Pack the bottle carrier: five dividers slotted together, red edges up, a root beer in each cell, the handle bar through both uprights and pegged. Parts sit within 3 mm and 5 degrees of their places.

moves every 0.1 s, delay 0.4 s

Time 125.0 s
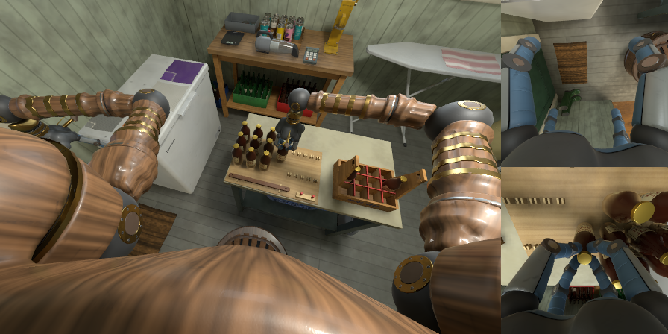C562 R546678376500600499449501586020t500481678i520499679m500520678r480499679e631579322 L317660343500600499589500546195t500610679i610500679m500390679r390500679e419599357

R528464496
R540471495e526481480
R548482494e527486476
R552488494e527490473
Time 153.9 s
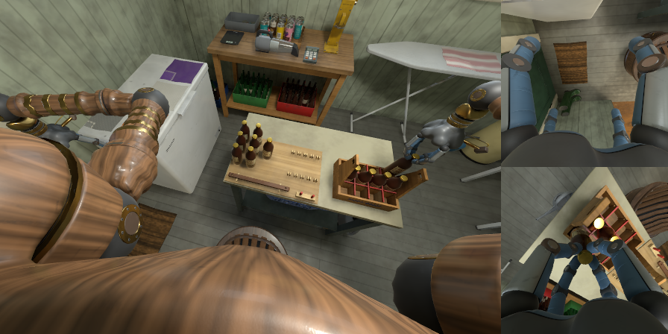C562 R680656346496598481403501524019t500481678i519499678m500520679r480500678e673562258 L316658343500600499589500546195t500610679i610500679m500390679r390500679e418598358

R499519499
R499518499e498511509
R499518499e498510509
R499517499e498511508
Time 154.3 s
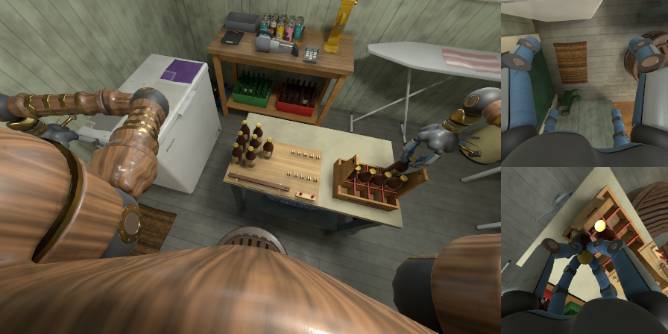C562 R680663345496598481403500524019t500481677i519499678m500520679r480500678e673567257 L316658343500600499589500546195t500610679i610500679m500390679r390500679e418598358

R499515499e497512506
R499512499e498508506
R499506499
hold
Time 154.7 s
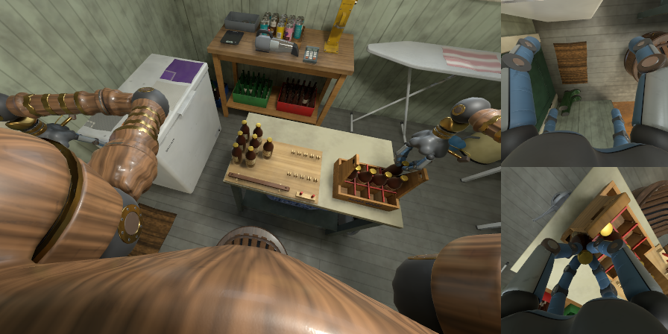C562 R680672345496598481403500524019t500481678i519499678m500520679r480500678e673571259 L316657343500600499589500546195t500610679i610500679m500390679r390500679e418598358

hold
hold
R499501499t500518489i474500484m501472483r527502483
Rt500506497i490500495m501490495r510501495
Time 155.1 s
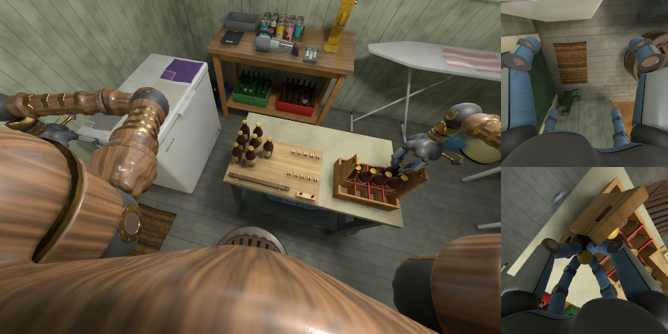C562 R680675345496598481403501524019t500481677i519499678m500520679r480500678e672572260 L316657343500600499589500546195t500610679i610500679m500390679r390500679e418598358

Rt500499500i501500500m500501500r499500500
Rt500499500i501500500m500501500r499500500
Rt500499500i501500500m500501500r499500500
Rt500498500i501500500m500502500r498500500
R499500498t500494500i506500500m500507500r494500500
Rt500491500i509501500m500509500r491500500
Rt500492500
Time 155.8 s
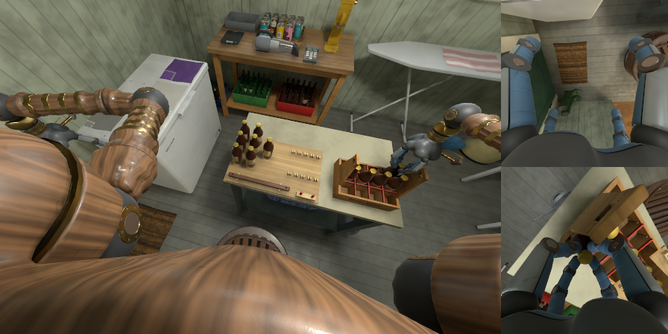C562 R680676345496598481403501524024t500478678i522499679m500522679r478500678e672573260 L316657343500600499589500546195t500610679i610500679m500390679r390500679e418598358

Rt500497501r496500501
Rr499500501
R500499499i503500501
hold
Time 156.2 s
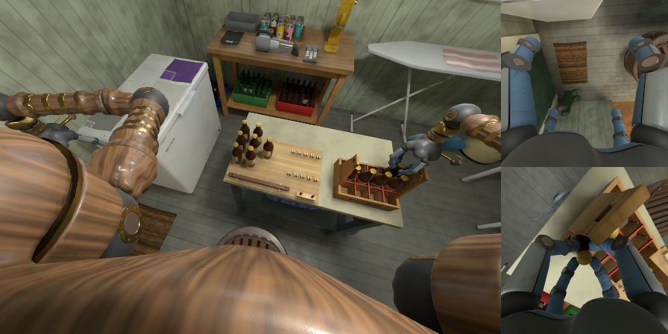C562 R680676345496598481403501524040t500470678i528500678m500529679r470500678e672573260 L316657343500600499589500546195t500610679i610500679m500390679r390500679e418598358

R500498499
R500496499
R499487501
R496475504500501500500i500499500
R484467507501503499500i499500500
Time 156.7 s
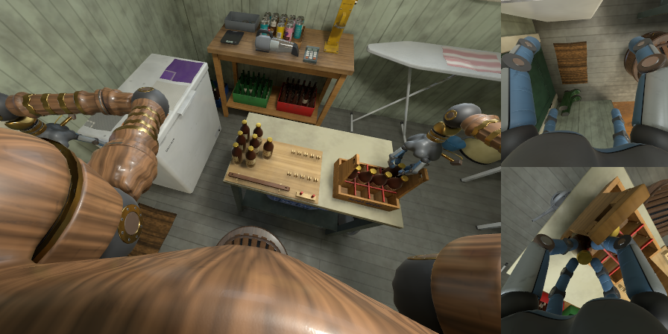C562 R680676345496598481403501524042t500470679i531500679m500531679r469500679e672573260 L316657343500600499589500546195t500610679i610500679m500390679r390500679e418598358

R469464509502505497500e500479503
R459466509502506497500e500478505
R454470510502506497500e499481507
R453473509502507497500e498486509
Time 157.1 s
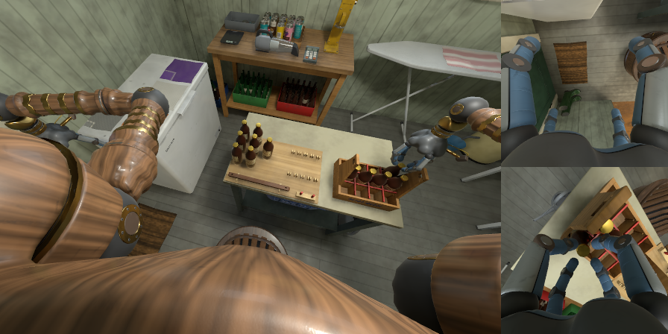C562 R677666347496598482404501527042t500470679i532500679m500531679r469500679e673568259 L316657343500600499589500546195t500610679i610500679m500390679r390500679e418598358

R453471510503507497500e497484512
R451479509503507498500e496489515
R449484510503507498500e494492521
R447490511503507498500e493497525
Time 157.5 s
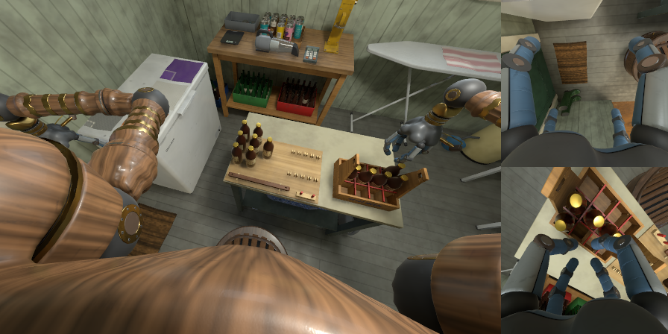C562 R661654351500599485406505535042t500470679i531500679m500531679r469500679e673561260 L316658343500600499589500546195t500610679i610500679m500390679r390500679e418598358

R446496510503508498500e492501527
R447501510503507498500e490500530
R447504510503507498500
R447504510503507498500
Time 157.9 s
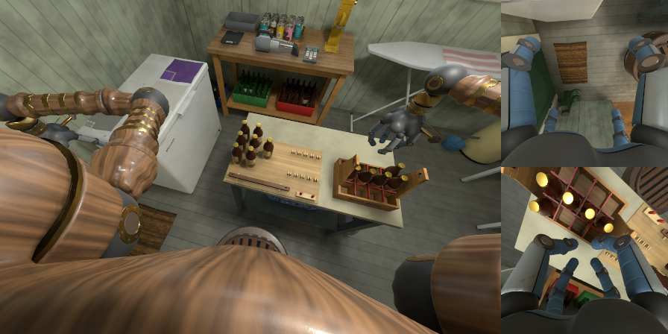C562 R639646356504599490411508545042t500470679i531500679m500531679r469500679e672554265 L316658343500600499589500546195t500610679i610500679m500390679r390500679e418598358

R447505510504507498500e484505536
R446506510504507498500e480505540
R447507510504507498500e479508539
R447508509504507498500e476511540
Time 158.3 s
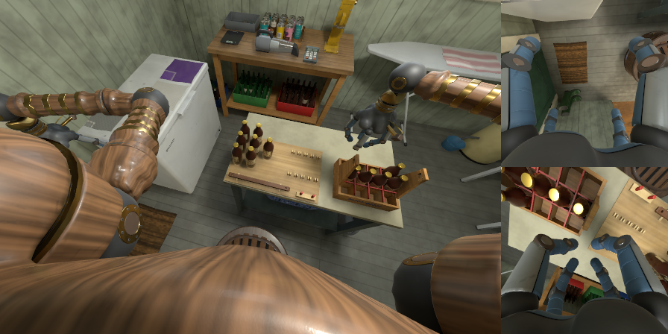C562 R612647361508600495418510557042t500470679i531500679m500531679r469500679e666555281 L316658343500600499589500546195t500610679i610500679m500390679r390500679e418598358

R448508509504507498500e473511540
R448507510504506498500e469509541
R448509510504506498500e467510540
R448507510504507499500e464510539 Le501501500
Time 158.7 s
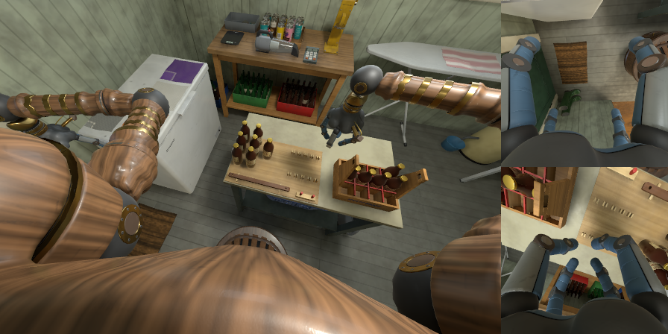C562 R589652366512599499426509566042t500470679i531500679m500531679r469500679e656559298 L316659343500600499589500546195t500610679i610500679m500390679r390500679e418599358

R448508509504507499500e461513537
R448508509505507498500e458511536
R448508509505507498500e456510534
R448507510505506499500e454511531
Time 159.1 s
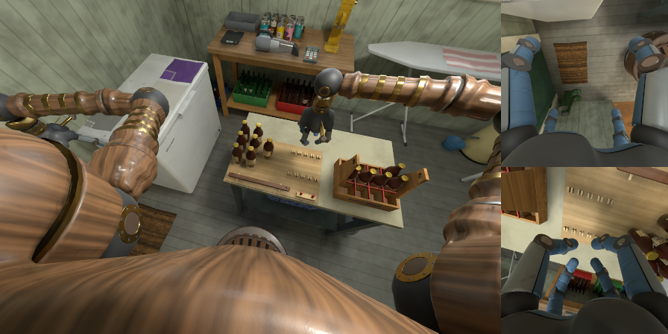C562 R565654371515599503433508574042t500470679i531500679m500531679r469500679e642561315 L316658343500600499589500546195t500610679i610500679m500390679r390500679e418598357

R449509510505506499500e453512528
R452513510505506499500e451515525
R458517508504506499500e455517520
R476519506e472514511
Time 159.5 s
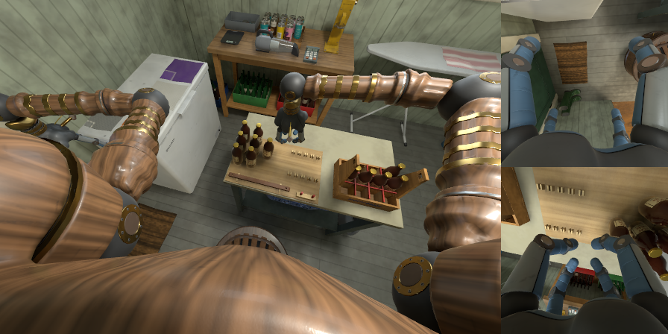C562 R542658375519598508442505581042t500470679i531500679m500531679r469500679e622566330 L317658343500600499589500546195t500610679i610500679m500390679r390500679e419599357

R493519503502501501500
R502511501
hold
hold
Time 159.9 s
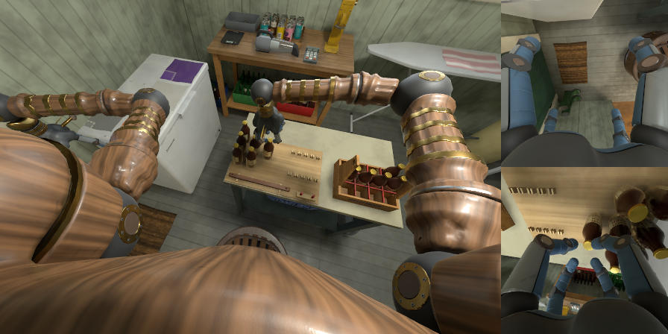C562 R524666379522597511449502586042t500470679i531500679m500531679r469500679e605572338 L317658343500600499589500546195t500610679i610500679m500390679r390500679e420599357

hold
R502511500t500503500i497500500m500497500r503500500
R505522501t500506500i494500500m500494500r506500500
R506519501
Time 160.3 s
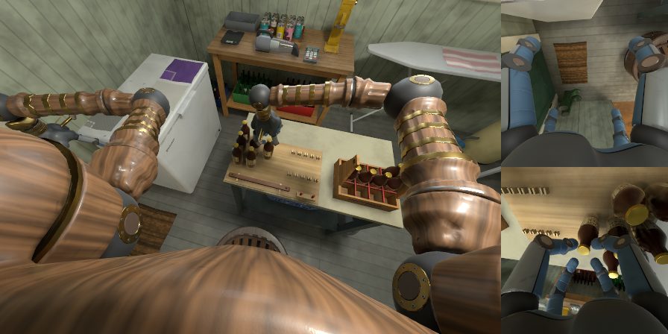C562 R524669380521597512449500586042t500470679i531500679m500531679r469500679e604574338 L317658343500600499589500546195t500610679i610500679m500390679r390500679e419598357

R504509500t500506500i494500500m500494500r506500500
Rt500506500i494500500m500494500r506500500
Rt500506500i494500500m500494500r506500500
Rt500506499i494500499m500494499r503500499
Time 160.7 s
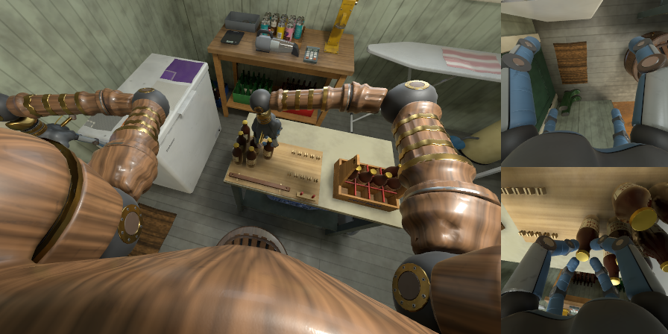C562 R526675381521597512449501586032t500475679i527500679m500527679r473500679e605578337 L317658343500600499589500546195t500610679i610500679m500390679r390500679e419598357

Rt500501499i496500499m500499499r501500499
Rt500511494i485500492m500484491r516500491
Rt500519488i473500483m500472482r529500482
R501499499t500520489m500472483r529500483
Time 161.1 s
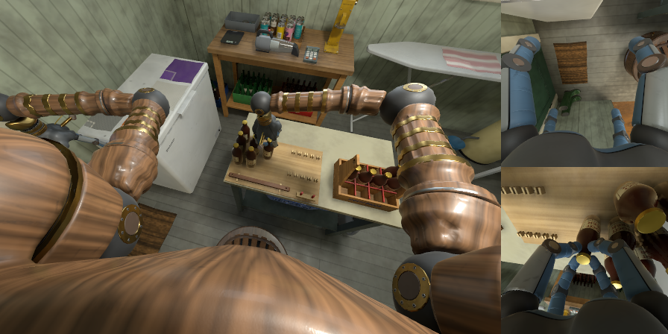C562 R526676381521597512449500586023t500480680i521500680m500522680r477500680e605578337 L317658343500600499589500546195t500610679i610500679m500390679r390500679e419598357

hold
Rt500518490m499473484
R501496499
R501486499e499490502
R504474497501499500500t500519488i472500482m499471482r529500482e504482501
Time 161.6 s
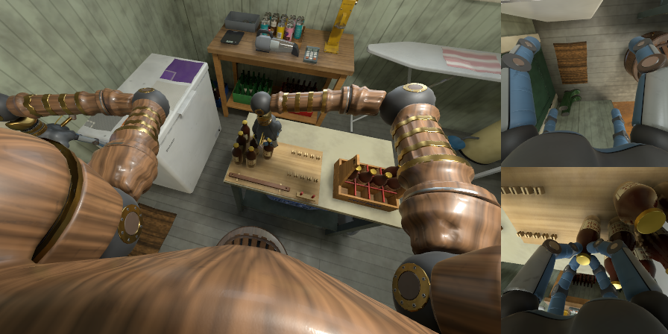C562 R526677381521597512449500586020t500481679i519500679m501521679r479500679e605578337 L317658343500600499589500546195t500610679i610500679m500390679r390500679e419598357

R514467488500496500500t500522486i469500479m499468479r532500479
R527465478499493500500t500524484i466500476m499465476r535500476
R537474471499491501500t500525484i465500475m499463475r536499475
R543485467498490501500e544487475
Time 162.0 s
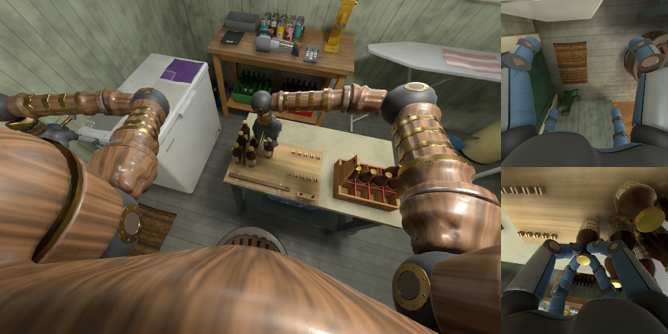C562 R526674381521597512449500586020t500482679i519500679m501521679r479500679e605577337 L317658343500600499589500546195t500610679i610500679m500390679r390500679e419598357

R545490466498489500500e546484471
R544490466498489500500e544486468
R543490466498489501500e543485464
R543490466498488500500e543485460
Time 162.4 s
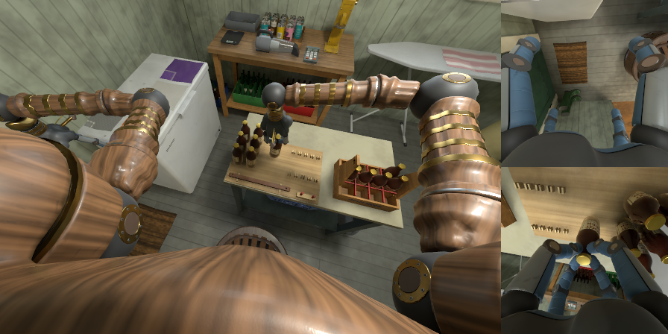C562 R538661371518597514439500580019t500482678i519500679m501521679r479500678e625567328 L317658343500600499589500546195t500610679i610500679m500390679r390500679e419598357

R544490465499488500500e540484457 Le502501500
R544490465499489500500e538482453
R544490466499489500500e537482448
R544490466499489501500e533481443
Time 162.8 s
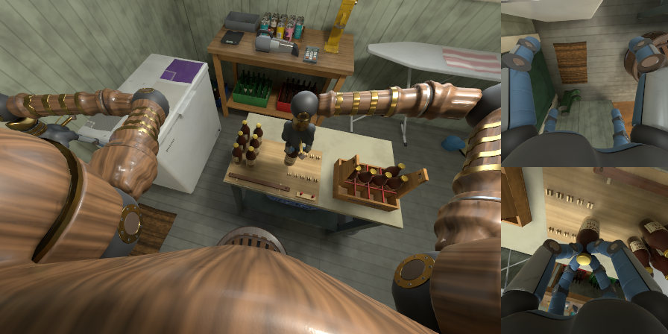C562 R558657357515598515426500567019t500482678i519500679m501521679r479500678e645560312 L316658343500600499589500546195t500610679i610500679m500390679r390500679e418598357

R544490466499489500500e530478440
R543490465499489500500e525478437
R543490466499489500500e520477434
R544490466499489500500e515475431
